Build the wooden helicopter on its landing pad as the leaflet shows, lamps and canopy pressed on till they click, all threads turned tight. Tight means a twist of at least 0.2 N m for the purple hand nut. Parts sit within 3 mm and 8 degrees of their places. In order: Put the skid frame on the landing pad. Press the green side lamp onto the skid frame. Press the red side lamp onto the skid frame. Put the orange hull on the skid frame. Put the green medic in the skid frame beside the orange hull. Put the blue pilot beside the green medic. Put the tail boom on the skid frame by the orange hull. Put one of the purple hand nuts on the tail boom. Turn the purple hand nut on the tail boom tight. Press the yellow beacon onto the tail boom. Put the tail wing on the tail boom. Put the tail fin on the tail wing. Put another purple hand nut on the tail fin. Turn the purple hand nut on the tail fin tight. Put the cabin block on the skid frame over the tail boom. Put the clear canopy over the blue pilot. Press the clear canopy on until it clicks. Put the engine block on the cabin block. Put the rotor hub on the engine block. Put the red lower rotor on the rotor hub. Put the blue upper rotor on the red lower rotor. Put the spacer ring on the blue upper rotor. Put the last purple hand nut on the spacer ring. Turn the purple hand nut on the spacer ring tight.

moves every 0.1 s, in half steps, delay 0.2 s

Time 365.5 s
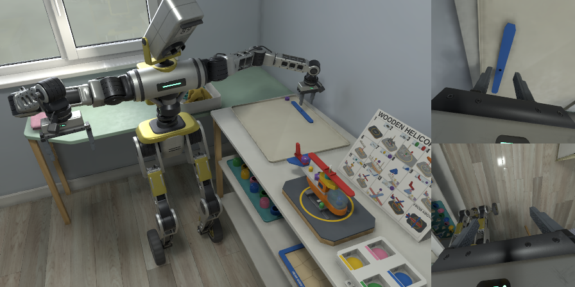C535 R381647458500600500409500459110e331623500 L610710645497599517403500478047e542641643

hold
hold
hold
L499514498500500500497
L499530498
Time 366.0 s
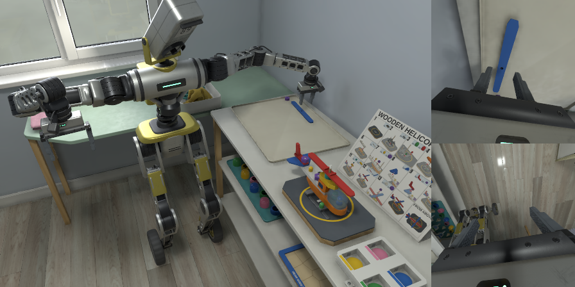C535 R381647458500600500409500459110e331623500 L611710646497598517403501478047e542641642

L502548499
L500556500
L500552500
L500540500
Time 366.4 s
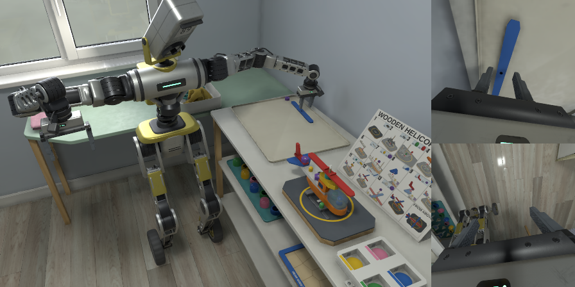C535 R381647458500600500409500459110e331623500 L611718646496598517403500478044e543643641

L500530500
L500522500
hold
hold
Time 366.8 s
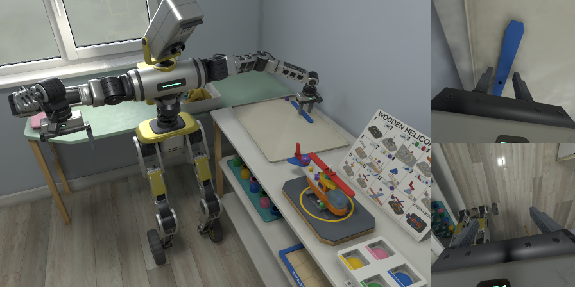C535 R381647458500600500409500459110e331623500 L610726646496598517403500477044e545646639

L502500499
L500500500501500502460
L500500500501500502460
L500500500500500500462
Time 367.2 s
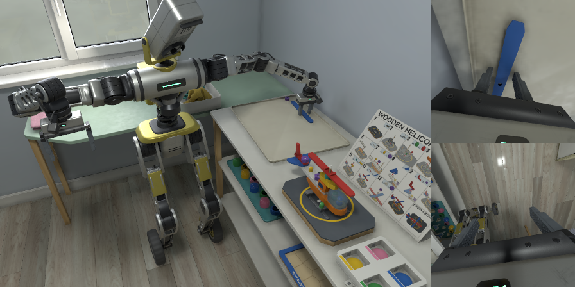C535 R381647458500600500409500459110e331623500 L611727646496598517403500477044e545646638

hold
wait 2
L496494484500504500500
L493486463500510500500
L491474437500516500500
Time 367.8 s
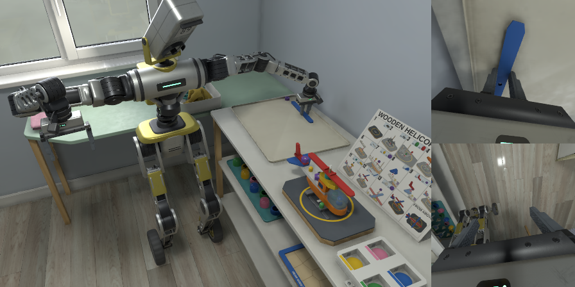C535 R381647458500600500409500459110e331623500 L611727646496598517403500477025e546646638

L489466419500520500500
L485462407500524500500
L483460403498526501500e501490502
L483460399498526501500e508496494
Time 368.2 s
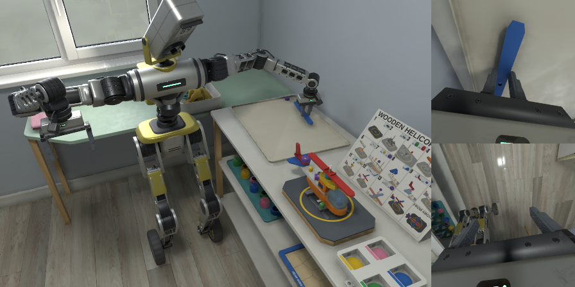C535 R381647458500600500409500459110e331623500 L609722634498598518401500488025e544643640

L485460398500524500500e513492489
L485460398500526500500e519488484
L484458401499526503500e526492476
L484458401499526503500e527490473
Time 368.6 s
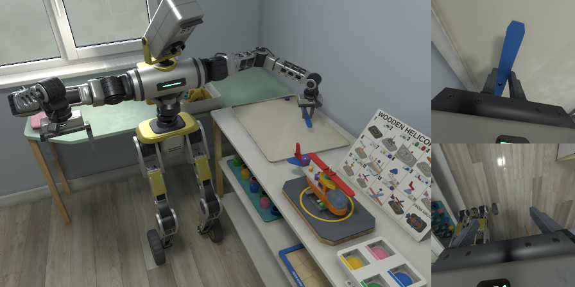C535 R381647458500600500409500459110e331622500 L605713613502598518400501507025e545641640

L485460398500526500500e531494467
L485460398500526500500
L486458400500524500500
L484458401500524500500
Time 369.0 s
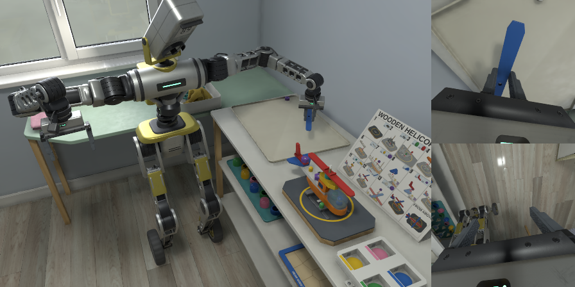C535 R381647458500600500409500459110e331623500 L602704592505598517403500526025e551639634

L483458399500526500500
L483460399498526501500
L486460400498526501500
L486458400500526500500
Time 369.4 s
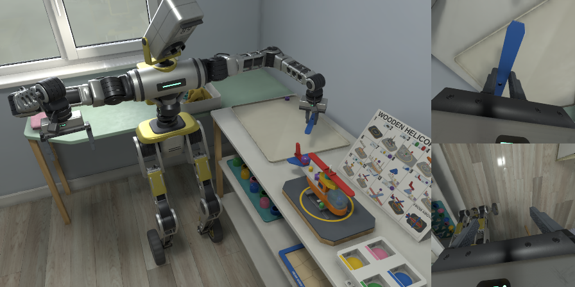C535 R381647458500600500409500459110e331623500 L599695570508598516410500544025e559636623

L483458399500526500500
L483460399500526500500
L485460398500526500500
L485462398500524500500e514472415
